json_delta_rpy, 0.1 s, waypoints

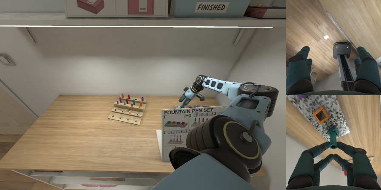R 306 -684 107, 33 8 -94, -23 97 0, 10, tips 19 -13 130, 19 13 130, -19 5 130, -19 -5 130. L 509 214 386, 0 0 -100, 0 -100 0, 112, tips 19 66 131, 19 -66 131, -19 -66 131, -19 66 131. Base. Head -46 41. Camera 111 -62 684, 52 -54 -66, -72 -70 0

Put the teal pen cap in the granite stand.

{"right": {"position": {"x": 0.6, "y": 0.1, "z": -0.8}, "grip": 0.00, "thumb": {"thumb_x": 0.0, "thumb_y": 10.8, "thumb_z": -4.4}, "index": {"index_x": 0.0, "index_y": -17.6, "index_z": -8.7}, "middle": {"middle_x": 0.0, "middle_y": -15.9, "middle_z": -9.0}, "ring": {"ring_x": 0.0, "ring_y": 15.9, "ring_z": -9.0}}, "left": {"position": {"x": -0.4, "y": -0.5, "z": 0.3}, "rotation": {"roll": -0.1, "pitch": -0.1, "yaw": 0.0}}, "base": {"forward": 0.3, "left": 0.4, "turn_left": 0.0}, "head": {"pan": 1.0, "tilt": -0.1}}
